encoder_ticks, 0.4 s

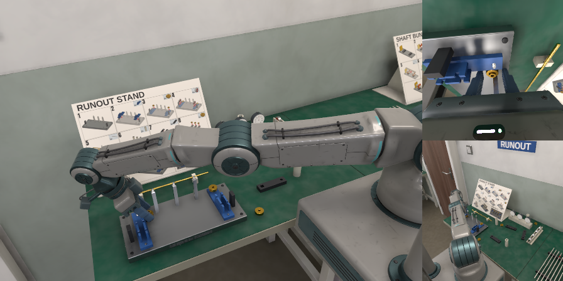R joints -63 89 -12 18 -2 98 150, 408 536 37, 0 -46 -89, 100 2 -1, 37. Torso joints 556. Base. Camera -246 560 668, 79 -28 -55, -37 -93 -6
1328,3060,1913,2248,2031,3162,3750,37,556,0,0,2048

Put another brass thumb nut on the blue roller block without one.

1325,3048,1913,2273,2031,3145,3752,0,556,0,0,2048
